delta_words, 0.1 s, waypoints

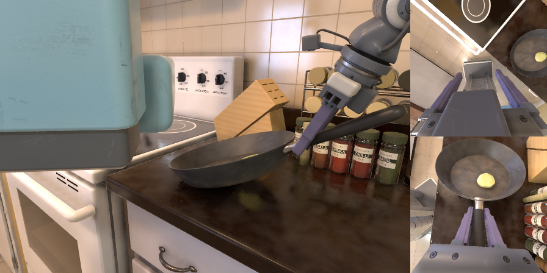R 176 146 449, -32 89 33, 66 -5 75, 25. L -282 -75 551, 0 100 0, 100 0 10, 80. Camera 1176, 0 28 96, 100 0 0

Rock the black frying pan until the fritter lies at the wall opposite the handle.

R left 11 up 26 away 6 tipnear 3 tipright 5 close 25 L right 0 tipaway 0
